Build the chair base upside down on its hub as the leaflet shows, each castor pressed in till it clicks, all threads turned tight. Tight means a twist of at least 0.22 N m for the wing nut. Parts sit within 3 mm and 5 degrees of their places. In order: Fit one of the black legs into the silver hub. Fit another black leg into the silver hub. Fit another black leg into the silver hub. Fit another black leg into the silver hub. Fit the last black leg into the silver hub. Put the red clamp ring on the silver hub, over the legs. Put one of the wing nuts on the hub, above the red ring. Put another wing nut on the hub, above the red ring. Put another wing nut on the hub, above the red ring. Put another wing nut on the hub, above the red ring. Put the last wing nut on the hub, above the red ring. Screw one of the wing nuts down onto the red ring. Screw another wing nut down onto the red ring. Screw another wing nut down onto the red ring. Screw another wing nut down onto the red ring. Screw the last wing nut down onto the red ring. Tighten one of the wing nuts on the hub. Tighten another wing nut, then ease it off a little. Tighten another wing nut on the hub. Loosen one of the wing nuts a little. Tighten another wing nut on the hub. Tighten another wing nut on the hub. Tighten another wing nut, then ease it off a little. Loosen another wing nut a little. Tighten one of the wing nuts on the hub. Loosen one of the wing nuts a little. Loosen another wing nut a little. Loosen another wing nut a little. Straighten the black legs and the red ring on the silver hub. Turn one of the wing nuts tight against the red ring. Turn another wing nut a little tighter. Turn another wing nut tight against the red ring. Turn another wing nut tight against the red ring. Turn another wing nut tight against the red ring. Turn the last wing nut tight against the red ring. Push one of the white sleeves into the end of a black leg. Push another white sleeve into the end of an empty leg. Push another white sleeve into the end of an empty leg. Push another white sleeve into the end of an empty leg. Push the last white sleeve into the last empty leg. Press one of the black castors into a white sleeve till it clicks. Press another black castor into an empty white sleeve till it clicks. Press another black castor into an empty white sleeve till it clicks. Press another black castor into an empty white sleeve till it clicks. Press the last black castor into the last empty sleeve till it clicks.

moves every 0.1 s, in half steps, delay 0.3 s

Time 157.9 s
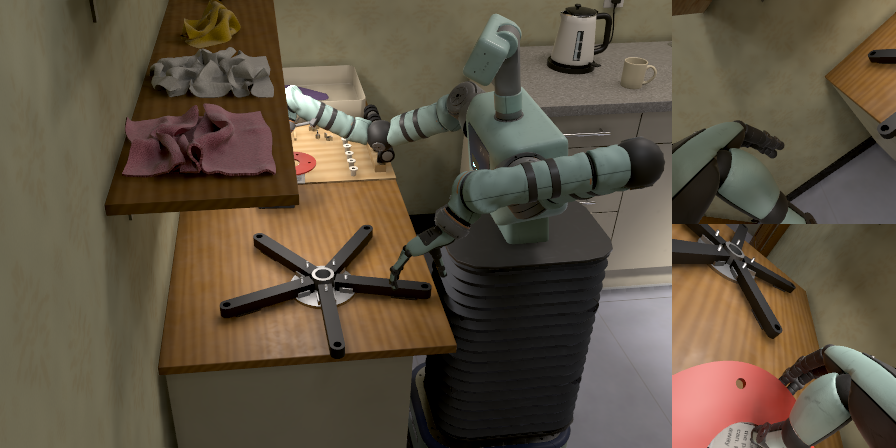C533 R463755711500600501455501411042t514511605i517566605m503566605e537739734 L541709519500600500596500528080t513510603i518411604m503410605e637655531

R525494384500548500500e501526441
R525496384500548500500e497520432
R525496384497548499500e495516421
R526496385497550499500t503528493i498482496m500489497
R524496394499546498500e492498418
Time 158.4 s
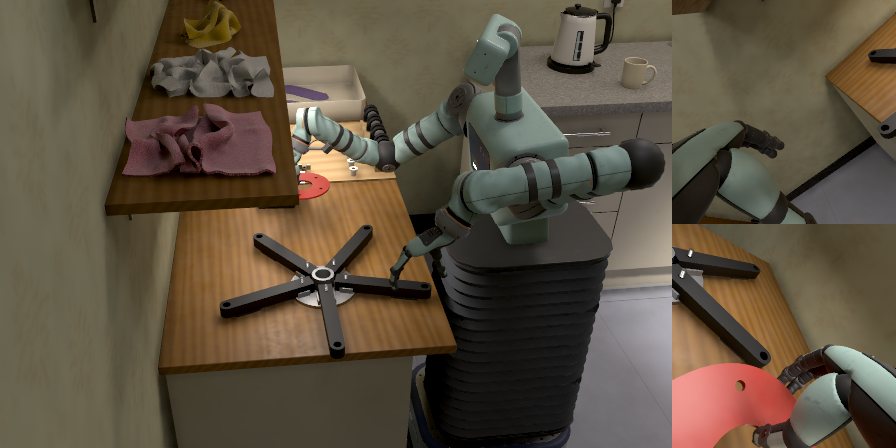C533 R469755679501600501420502440042t512511605i519566606m504566606e541750721 L541709519500600500596500528080t513510603i518411604m503410605e636655531

R515494437500528500500e492492452
R506494481
hold
hold
hold
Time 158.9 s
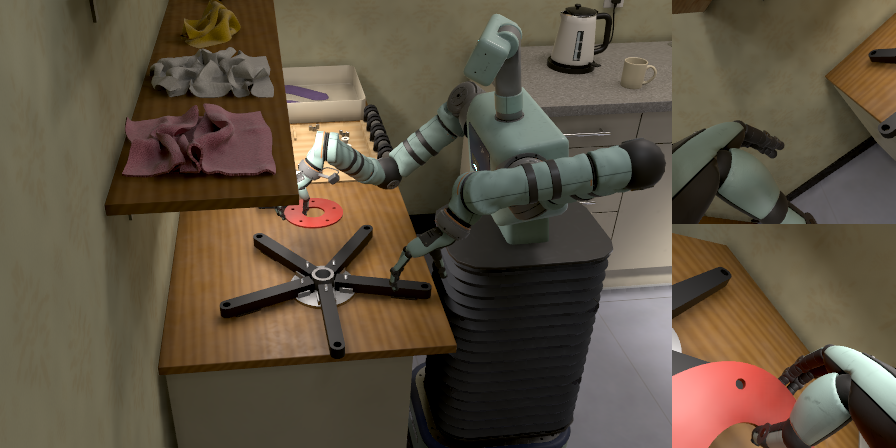C533 R474755651501600500403501476042t513511605i518566605m504566605e539751702 L541709519500600500596500528080t513510603i518411604m503410605e636655531

hold
R512496450499520498500e483480478
R521498400499542498500e467458448
R526502385499548498500e464448430
R525508391499546498500e471444425
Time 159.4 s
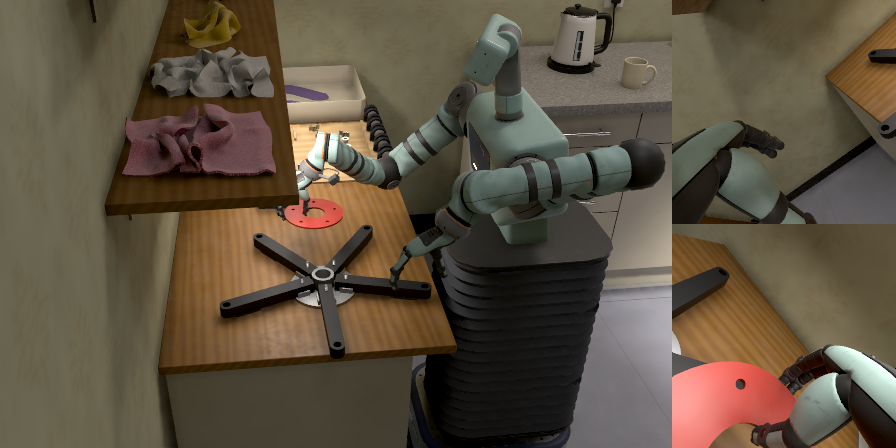C533 R474755651501600500403501477042t513511605i517566605m504566605e539751701 L541709519500600500596500528080t513510603i518411604m503410605e636655531

R521526410500538500500e481450433
R515542434498530501500e498470443
R510544462497518499500e507492464
R505538487497508499500e507502485
R503522498
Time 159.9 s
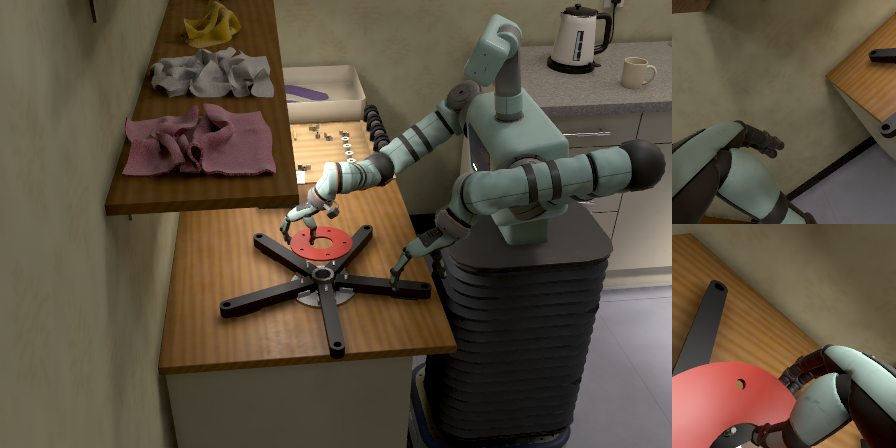C533 R480759622502600500401502517042t513511605i517566605m504566605e531738684 L541709519500600500596500528080t513510603i518411604m503410605e636655531

hold
hold
hold
hold
hold
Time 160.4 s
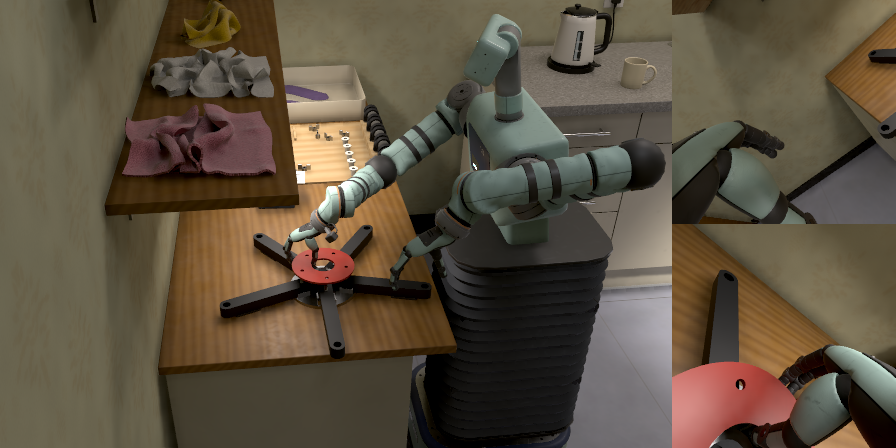C533 R481768617501600499403502526042t513511605i517566605m504566605e533738679 L541709519500600500596500528080t513510603i518411604m503410605e636655531

R502494503t503529492
hold
R502496503
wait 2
R502502503503500498500
R502508503507502495500
R503508501
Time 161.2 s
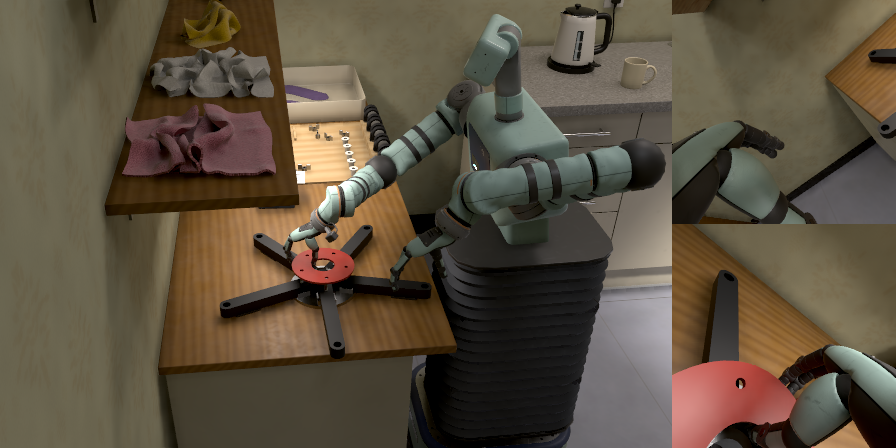C533 R481768617501600499403502526042t514511605i517566605m504566605e533738679 L541709519500600500596500528080t513510603i518411604m503410605e636655531

R503504501502500499500
hold
hold
hold
R501496502
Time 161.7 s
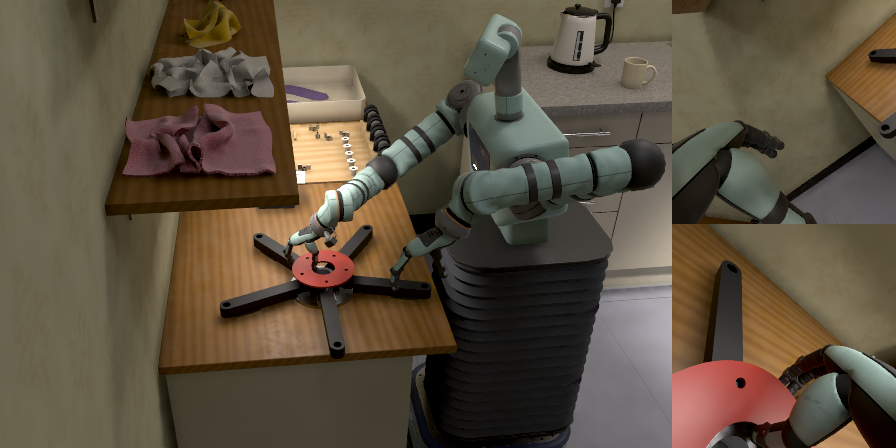C533 R481770617503600502404503526042t514511605i517566605m504566605e533738678 L541709519500600500596500528080t513510603i518411604m503410605e636655531

Rt501528493
R501496502
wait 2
R502496503497500499500
R502500503
R502502503498500501500
R502502503
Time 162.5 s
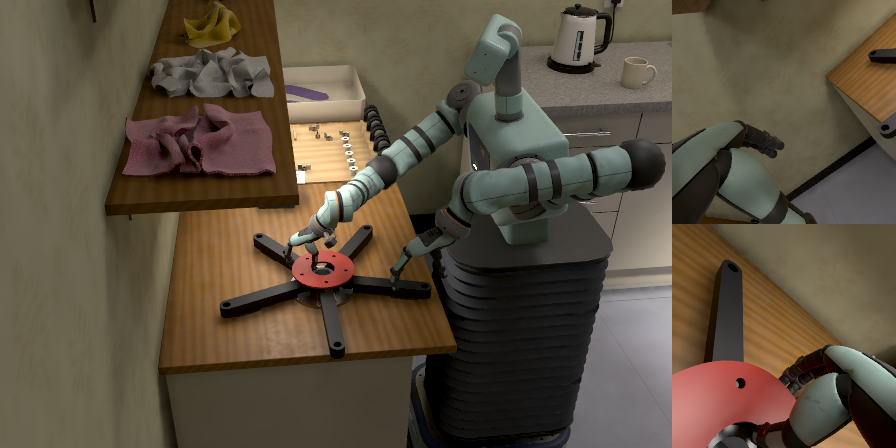C533 R481771617503600502404503526042t514511605i517566605m504566605e533738678 L541709519500600500596500528080t513510603i518411604m503410605e636655531

R502502503
R502504503
hold
hold
R503492501501498502500
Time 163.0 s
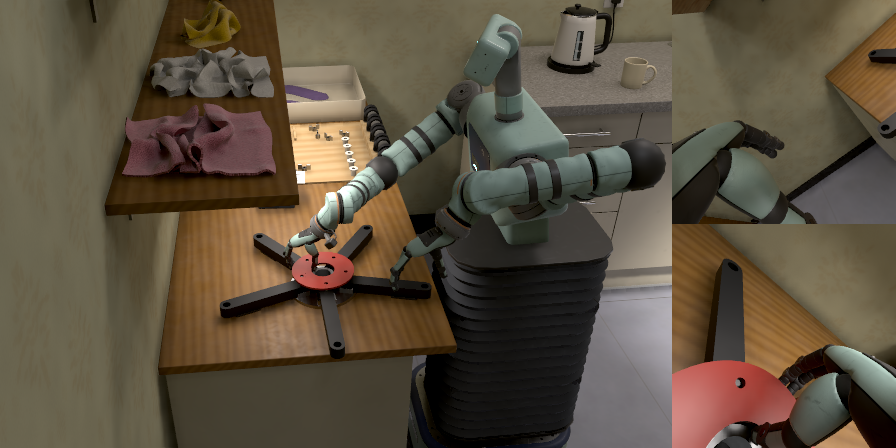C533 R481772617503600501404502526042t514511605i517566605m504566605e533739678 L541709519500600500596500528080t513510603i518411604m503410605e636655531

R503484501501498504500
R504480502
R504482502499500503500t500529493i500482496
R504486502499500503500
hold
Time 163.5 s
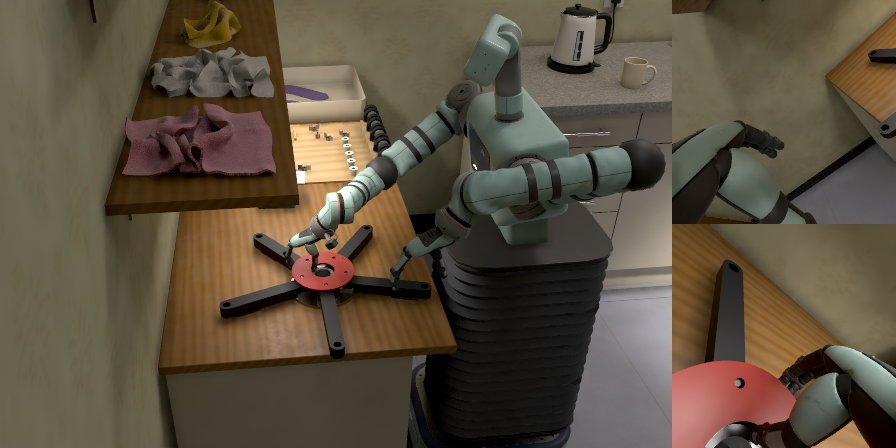C533 R481772617502600502403501526042t514511605i517566605m504565605e533739678 L541709519500600500596500528080t513510603i518411604m503410605e636655531

hold
hold
R501498502499502496500
R500500500499502491500
hold
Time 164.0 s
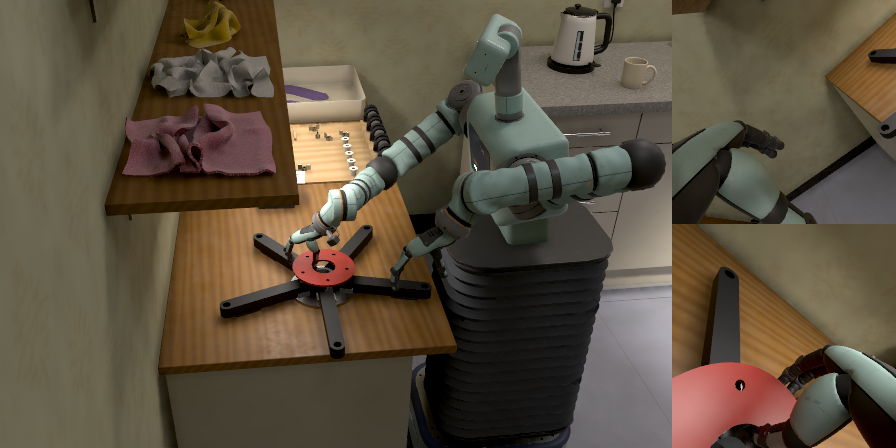C533 R481769617499600501403499526042t513511605i518565605m504566605e533739679 L541709519500600500596500528080t513510603i518411604m503410605e636655531

hold
R502496503
hold
hold
R501496502500502500500
R499496503502504499500
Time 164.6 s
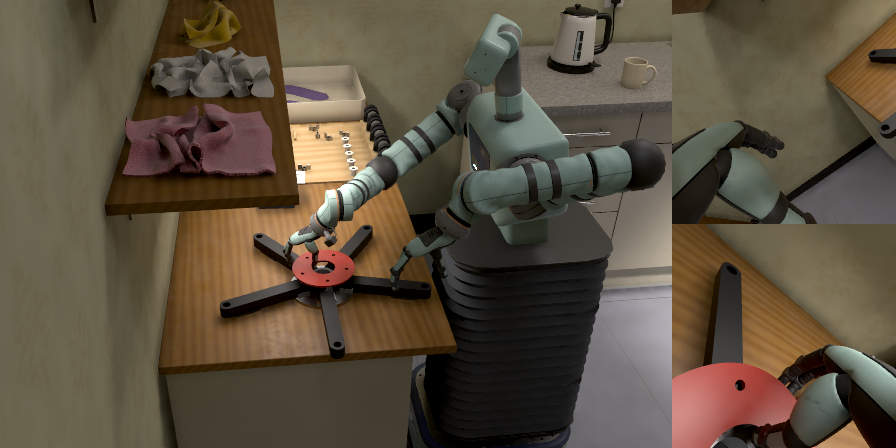C533 R481770617503600501404503526042t512511605i518565605m504566605e533738678 L541709519500600500596500528080t513510603i518411604m503410605e636655531

hold
hold
R504498502498500501500
R504502502
R501502502t503529493
R501502502499500498500
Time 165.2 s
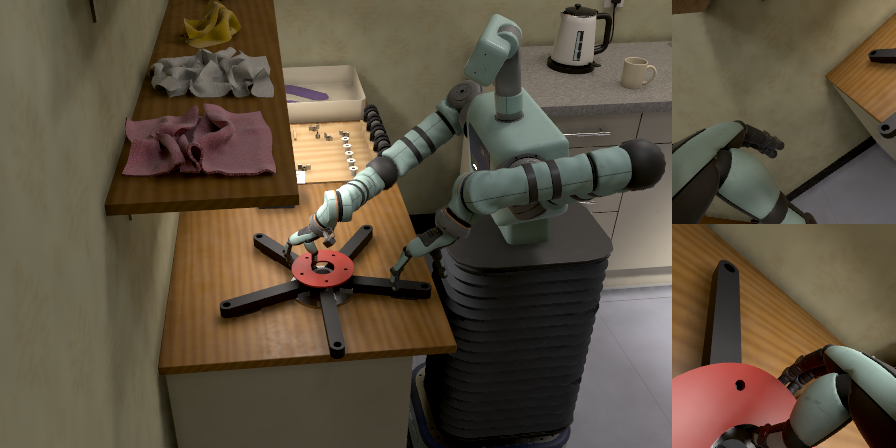C533 R481770617503600502404503528042t512511605i518565605m504566605e533738677 L541709519500600500596500528080t513510603i518411604m503410605e636655531

hold
hold
R504496502
hold
R504496502
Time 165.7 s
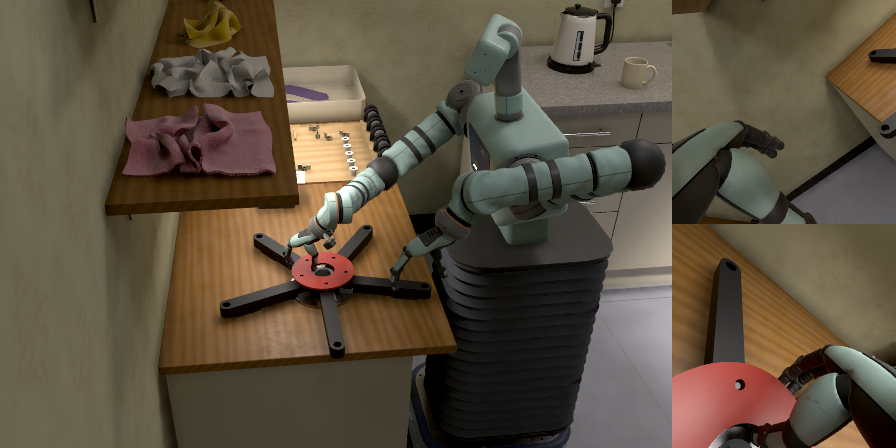C533 R481772616503600501404503528042t513511605i518565605m504565605e534738677 L541709519500600500596500528080t513510603i518411604m503410605e636655531

hold
R502498503
hold
R501496504
hold
R501498502
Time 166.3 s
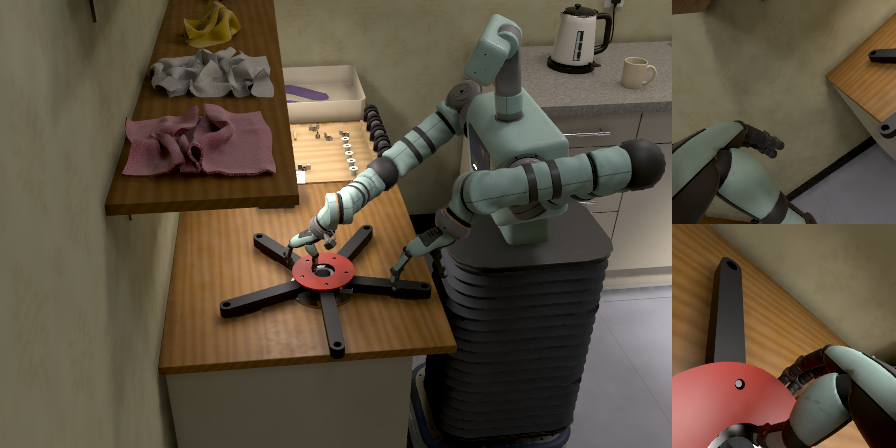C533 R481772617503600501404503528042t513511605i518566605m504565605e534739677 L541709519500600500596500528080t513510603i518411604m503410605e636655531

R503500501
hold
hold
hold
Rt501515498i500491499m500495499
Rt501500500i500499500m500499500
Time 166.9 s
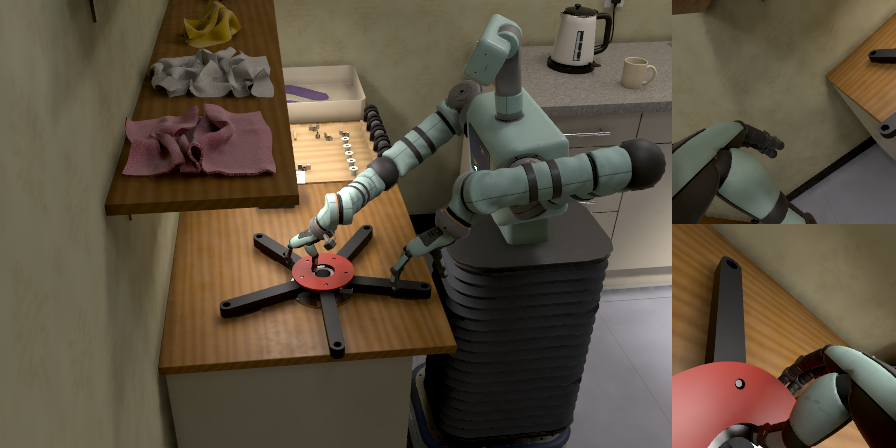C533 R481772617503600501404503528042t513511605i518566605m504565605e534739677 L541709519500600500596500528080t513510603i518411604m503410605e636655531

Rt500499500i500501500m500501500
Rt500499500i500501500m500502500
Rt500499500i500502500m500503500
Rt500497500i500503500m500503500
Rt500492500i500507500m500507500
R502498503m500505500
Rt499497500
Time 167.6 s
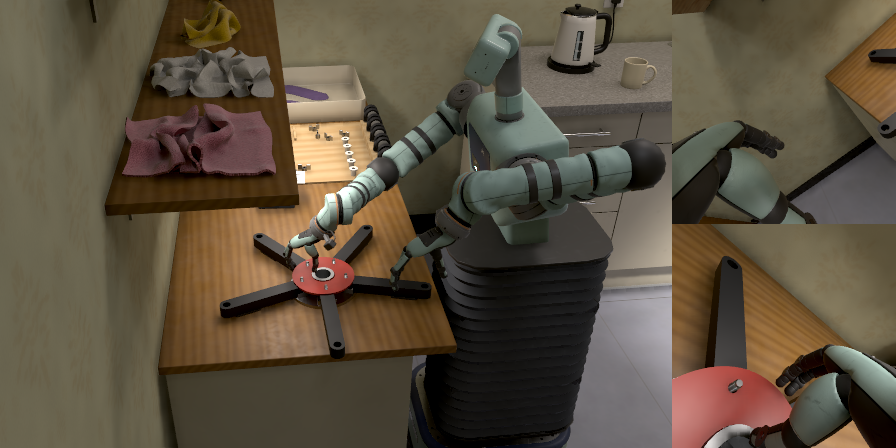C533 R481772617503600501404503528046t514509605i518567605m504568605e534739677 L541709519500600500596500528080t513510603i518411604m503410605e636655531

Rt499501500
hold
Rt500502500
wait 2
R501488502
R501476502
R501462502e492486498
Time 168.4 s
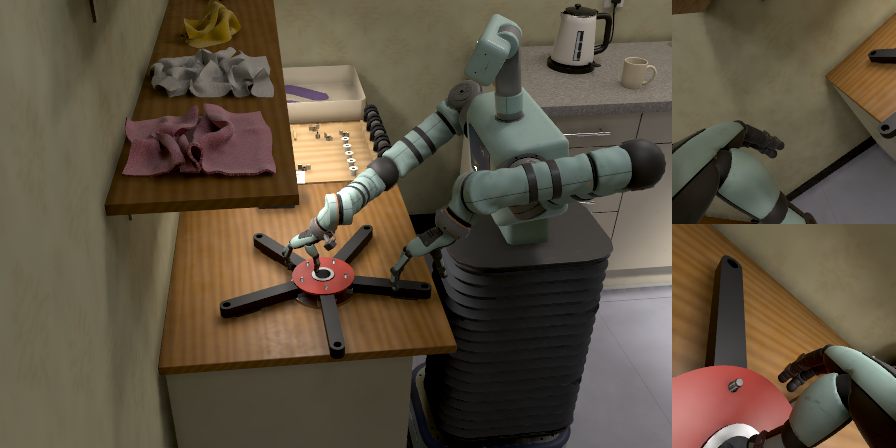C533 R481773617503600501404503528057t513504605i518574605m504573605e534739677 L541709519500600500596500528080t513510603i518411604m503410605e636655531

R503454501
R504456502
R502464503
R501478502
hold
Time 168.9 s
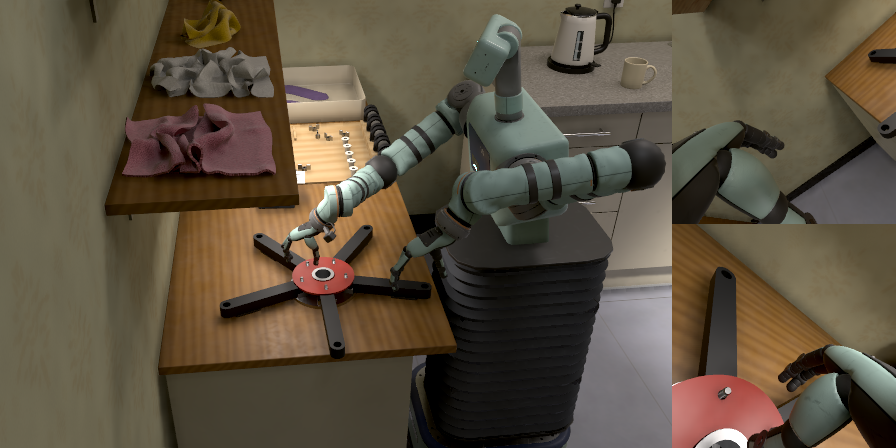C533 R481766616503600501404503528057t513504605i518574605m504573605e533737677 L541709519500600500596500528080t513510603i518411604m503410605e636655531

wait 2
Rt500499500i500502500m500501500
Rt500494500i500507500m500505500
Rt500489500i501511500m501511501
Rt500487499i502510500m502514500
Rt500491498i502508498m502511499
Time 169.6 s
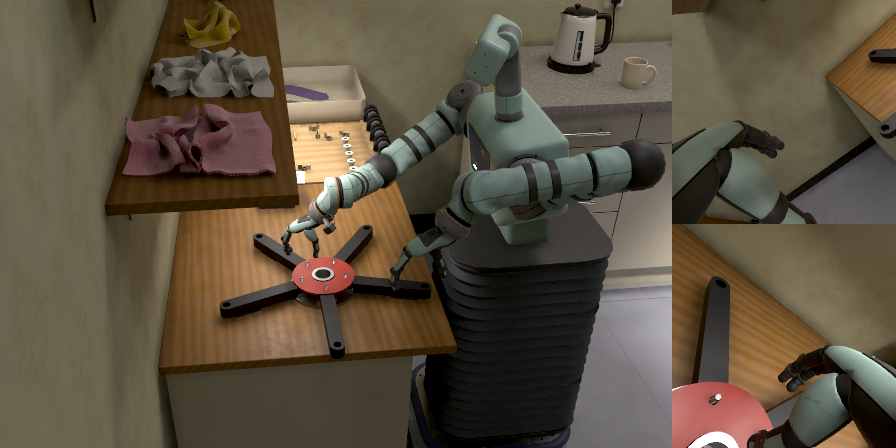C533 R481761617503600501404503528057t513504605i518574605m504574605e532736676 L541709519500600500596500528080t513510603i518411604m503410605e636655531

hold
Ri500503499
hold
hold
hold
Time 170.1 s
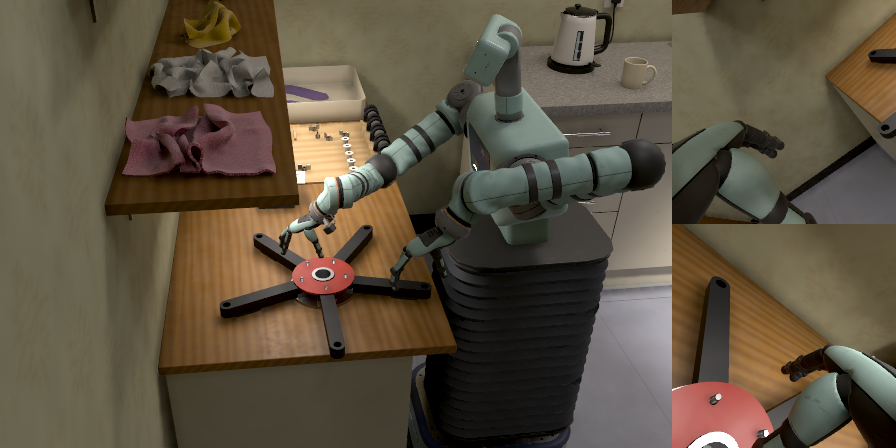C533 R481761617503600501404503528081t513491604i520586605m505589605e533736676 L541709519500600500596500528080t513510603i518411604m503410605e636655531

hold
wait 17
R503486515t500505501i500498500m500497500
R502476530t500512501i500493501m500492500
R500478553498502501500t500516501i500488500m500487500e488506542
R499480576t500514500i500491499m500487500e478500571
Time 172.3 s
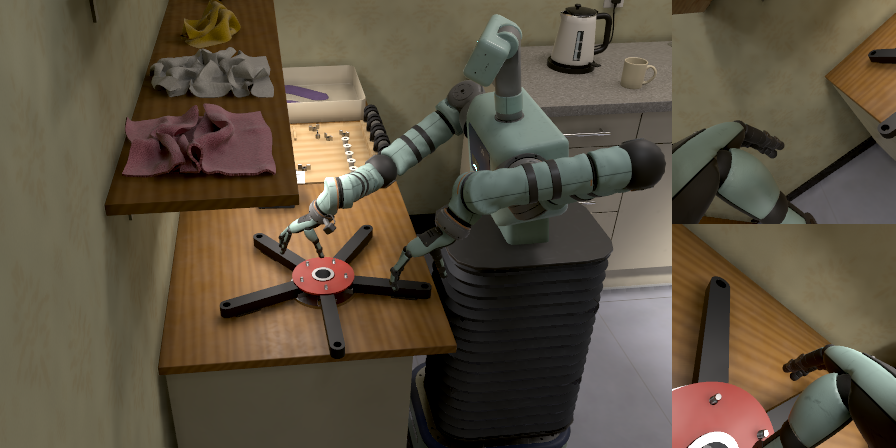C533 R481761617503600501404503528081t513490603i520589604m506590605e532736676 L541709519500600500596500528080t513510603i518411604m503410605e636655531

R499486598501504502500t500513500i500494498m500487500e474492596
R498492613t500514500i500493499m500488500e483498606
R498494620502504499500t500512500i500489500m500488500e500512602
R499496622501506497500t500504500i500487500m500489500e512516596
R498498620500506500500t500502500i500490500m500495500
